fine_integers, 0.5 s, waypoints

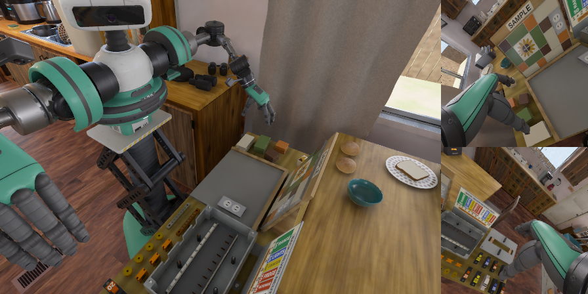R 408 -435 1291, 0 -1 -100, 100 0 0, 96, tips 15 -12 123, 21 106 124, 4 106 125, -13 107 122, -28 104 102. L 397 289 1034, 0 1 -100, -100 1 0, 96, tips 15 12 123, 24 -105 124, 6 -106 125, -10 -40 66, -22 -39 60. Base. Camera 680 -458 1556, -39 64 -66, 85 53 2
40801,-43506,129114,22169,22164,-8,9600,1494,-1203,12307,2111,10564,12424,395,10632,12533,-1255,10667,12163,-2815,10435,10223,39655,28879,103393,-22074,22266,98,9600,1510,1227,12300,2389,-10530,12437,594,-10618,12530,-996,-3971,6600,-2159,-3873,5972,0,0,0

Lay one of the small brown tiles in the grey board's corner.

40816,-43520,129104,22171,22166,-8,9600,1492,-1200,12307,2113,10562,12425,393,10631,12533,-1256,10666,12164,-2816,10434,10224,44338,31829,96637,-20138,24067,137,6379,1534,-875,12431,2380,-8584,12552,589,-8509,12527,-1009,-3984,6656,-2137,-3873,5957,-4,-2,-2
